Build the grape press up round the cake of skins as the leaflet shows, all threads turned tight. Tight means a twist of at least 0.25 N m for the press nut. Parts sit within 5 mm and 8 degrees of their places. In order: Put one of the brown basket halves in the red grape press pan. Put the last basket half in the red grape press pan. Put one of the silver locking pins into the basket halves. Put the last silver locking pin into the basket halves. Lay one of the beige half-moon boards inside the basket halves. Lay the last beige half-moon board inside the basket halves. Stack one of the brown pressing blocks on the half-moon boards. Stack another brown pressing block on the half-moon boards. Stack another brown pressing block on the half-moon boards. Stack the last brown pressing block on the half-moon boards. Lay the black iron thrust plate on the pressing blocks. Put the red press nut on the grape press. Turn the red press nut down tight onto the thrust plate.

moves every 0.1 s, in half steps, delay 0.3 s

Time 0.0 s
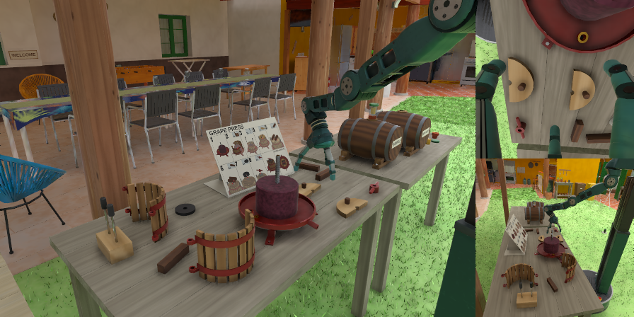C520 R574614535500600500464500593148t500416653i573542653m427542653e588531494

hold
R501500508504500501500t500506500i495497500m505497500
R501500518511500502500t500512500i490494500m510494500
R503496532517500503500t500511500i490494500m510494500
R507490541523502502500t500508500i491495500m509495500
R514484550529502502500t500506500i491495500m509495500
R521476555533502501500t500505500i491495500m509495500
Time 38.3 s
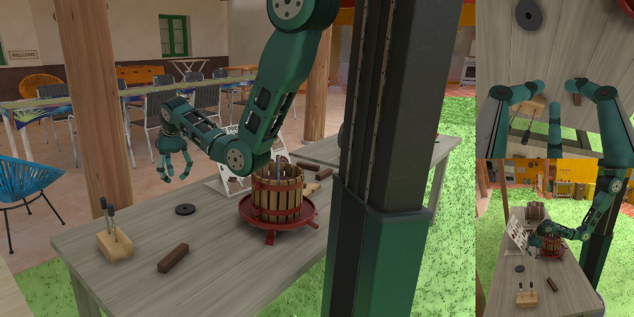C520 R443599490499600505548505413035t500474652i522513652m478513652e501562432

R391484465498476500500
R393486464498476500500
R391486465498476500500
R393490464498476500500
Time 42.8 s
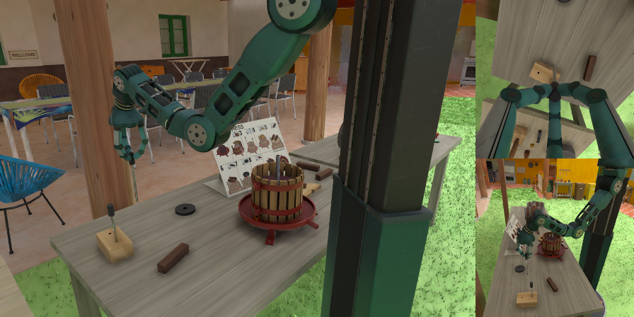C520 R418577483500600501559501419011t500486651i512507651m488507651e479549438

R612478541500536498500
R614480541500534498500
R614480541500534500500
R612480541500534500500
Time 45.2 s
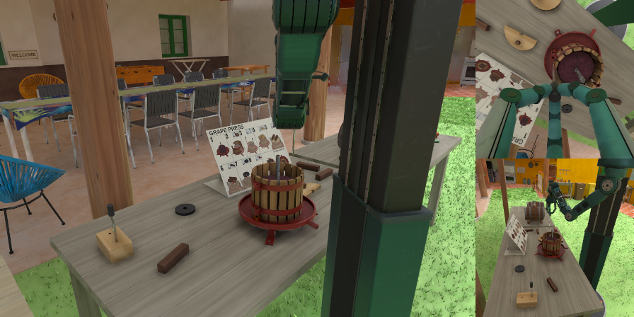C520 R548557529499600500431499428011t500486651i512507651m488507651e532546469

hold
hold
hold
R500502500
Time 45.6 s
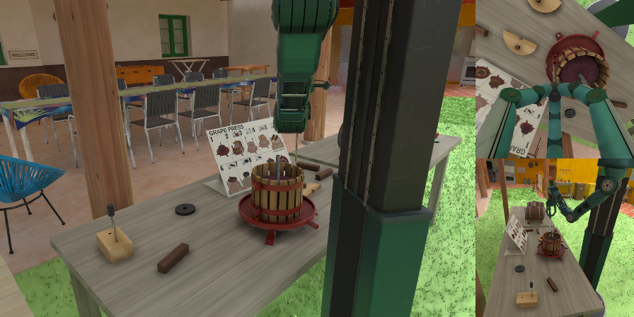C520 R551564530500600500429500430011t500486651i512507651m488507651e532548467

R498508500498500500500
R498512500
R500512500498500500500
R500512500
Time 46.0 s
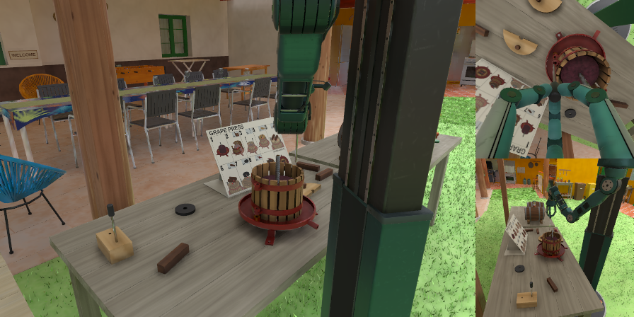C520 R551565530500600500429500430011t500486651i512507651m488507651e532548466

R500512500
R500512500
R500512498
R502512498
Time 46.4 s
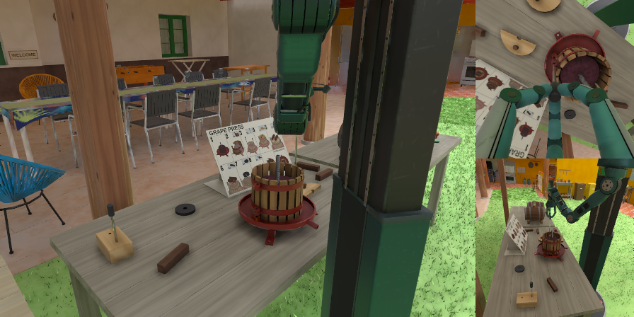C520 R550567531500600499429499430011t500486651i512507651m488507651e532548466

R502510500
R502510500
R500512500
R500512500
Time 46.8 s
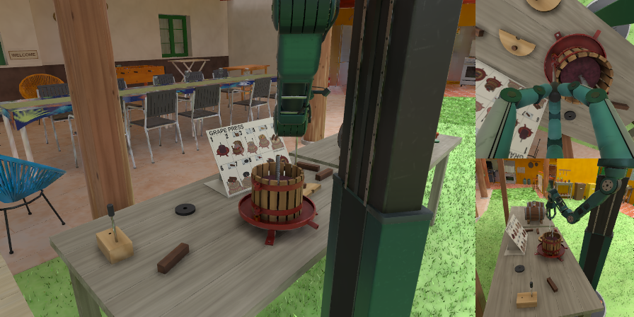C520 R551570530500600499429499430011t500486651i512507651m488507651e532549465

R500512500
hold
hold
hold
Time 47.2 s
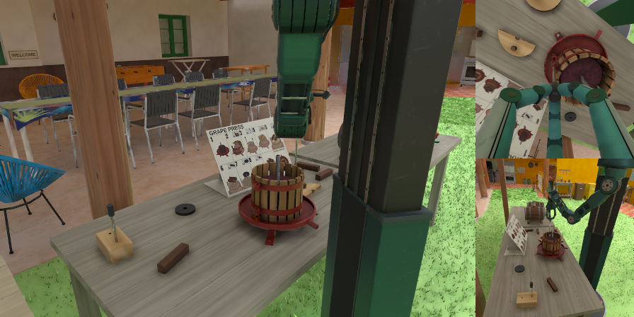C520 R551572531500600499429499430011t500486651i512507651m488507651e532550464

R500518500
R500538500
R498556498
R498558498
R500556498
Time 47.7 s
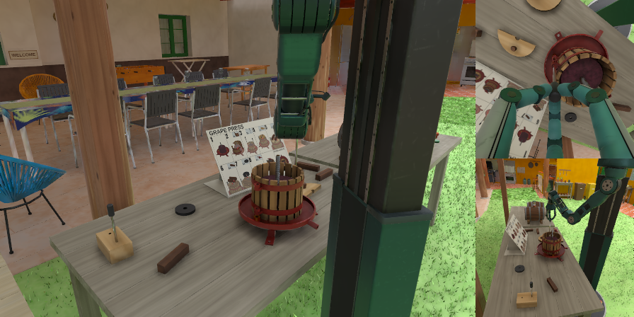C520 R551574531500600499429499430011t500486651i512507651m488507651e532551463

R500548500
R500538500
R500528500
R500524500
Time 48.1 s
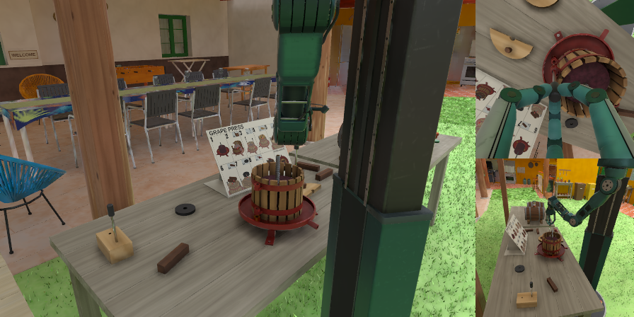C520 R551586530500600499429499430011t500486651i512507651m488507651e531554459

R500522500
R500522498
R500522500
R500520500
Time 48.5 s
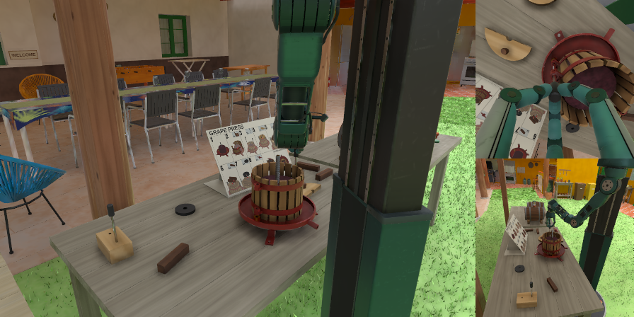C520 R551592531500600499429499430011t500486651i512507651m488507651e531555456

R500516500
R500514500
R500516500
R500516500
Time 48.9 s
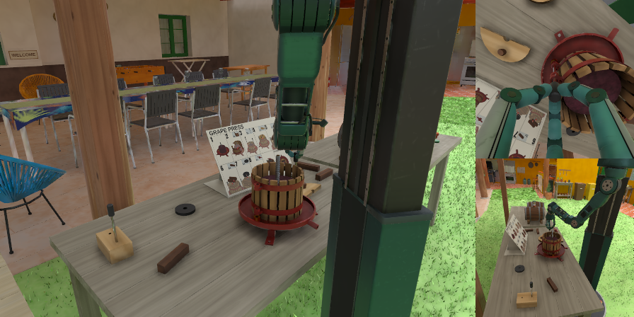C520 R551597530500600499429499430011t500486651i512507651m488507651e531556455

R500516500
hold
hold
hold
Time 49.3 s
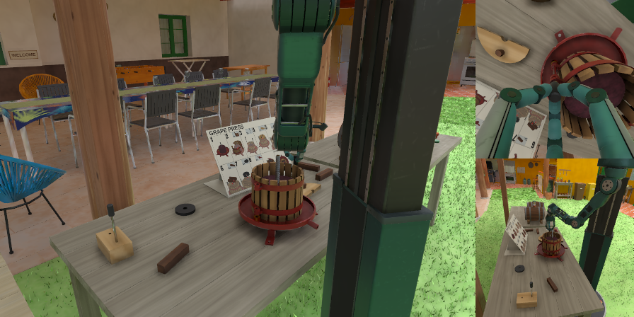C520 R551600531500600499429499430011t500486651i512507651m488507651e531556455

Rt500521487i474485481m527485480
Rt500507497i490494495m510494495
R500500500t500499500i501500500m499500500
Rt500499500
Rt500499499i501501499m499501499
Rt500498499i501501499m499501499
Rt500496500i504502500m496503500
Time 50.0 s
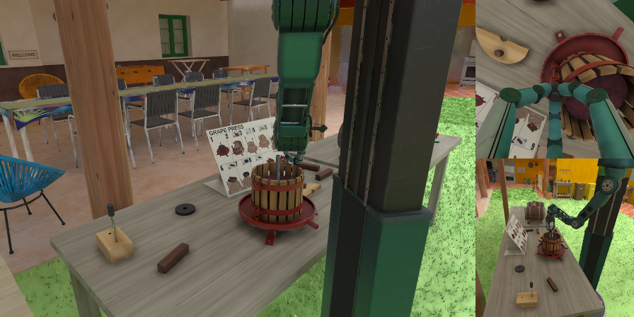C520 R551601531500600499429499430013t500485652i513507652m487507652e531556454

Rt500495501i505503501m495503501
Ri504502501
hold
hold
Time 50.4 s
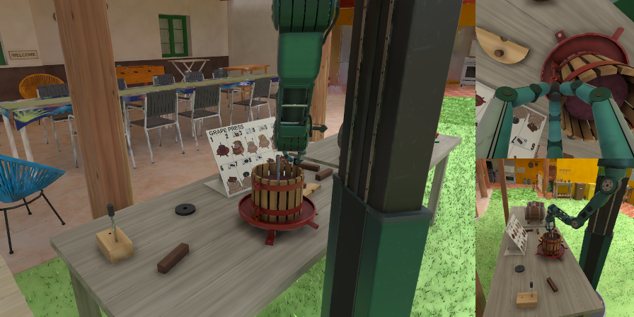C520 R551602531500600499429499430021t500481651i516509652m484509652e531557454

hold
R500490498
R500476498t500499500
R500460500
R494450501
R467446507498494500500
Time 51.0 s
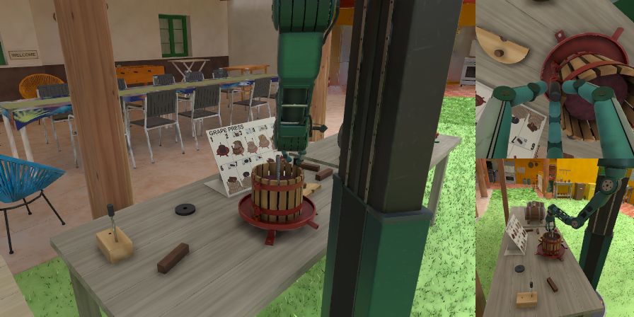C520 R551601530500600499429499430027t500478652i519511652m481511653e531557454

R436446516498488500500t500497500i503502500m497502500
R406466521500482500500
R388488520500480500500
R379502513500480500500
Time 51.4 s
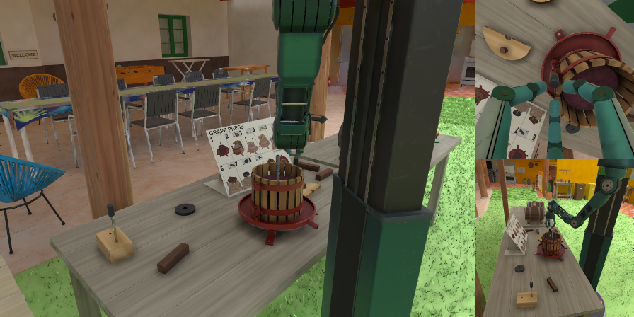C520 R548592531500600499430499429028t500478652i519511652m481511653e530555457

R380504509500482500500
R381506501500484502500
R382504496500484502500
R381504490500484500500
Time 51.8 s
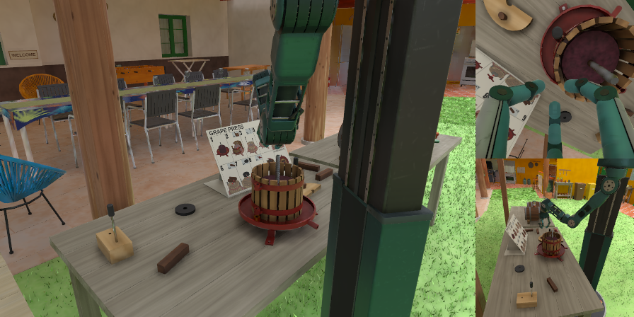C520 R527588535500600499440499420034t500475652i522513652m478513653e522553460

R380504485502484500500
R381504476500484500500
R382502472500484502500
R385502465500486502500
